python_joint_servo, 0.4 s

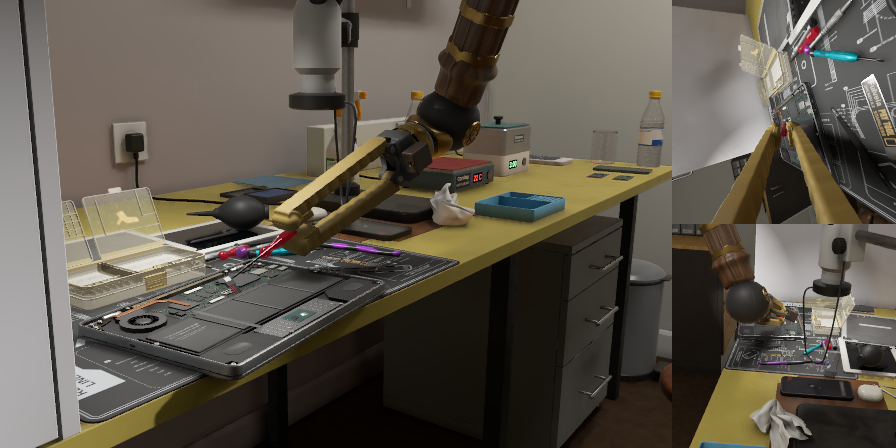R joints 32 43 109 -113 -76 118, 799 -147 75, 27 88 -39, -12 -37 -92, 12. Camera 305 569 274, 51 -84 -22, -86 -52 0
arm.servo_j([0.553, 0.753, 1.902, -1.979, -1.331, 2.055])
arm.gripper.move(0.012)

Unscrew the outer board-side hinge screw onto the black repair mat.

arm.servo_j([0.564, 0.751, 1.896, -1.989, -1.339, 2.060])
arm.gripper.move(0.000)
